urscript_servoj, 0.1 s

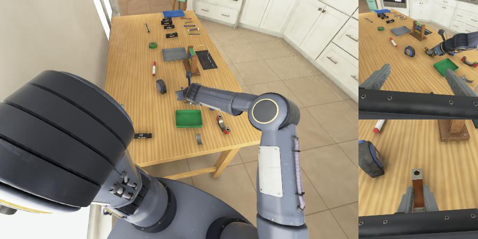R joints -28 73 19 66 99 -24 54, 599 252 30, 55 45 -71, 63 -77 0, 20. L joints 88 -30 -3 131 63 83 57, 253 385 267, 90 -12 -42, -14 -99 -2, 110. Torso joints 490. Camera 38 31 644, 53 23 -82, 41 -91 0
servoj([-0.4949, 1.2785, 0.3342, 1.1518, 1.7360, -0.4261, 0.9462]) # right
rq_move(209) # right
servoj([1.5275, -0.5195, -0.0609, 2.2872, 1.0991, 1.4550, 1.0004]) # left
rq_move(0) # left
set_torso([0.490])

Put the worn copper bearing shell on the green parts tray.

servoj([-0.4929, 1.2719, 0.3453, 1.1503, 1.7478, -0.4375, 0.9285]) # right
rq_move(212) # right
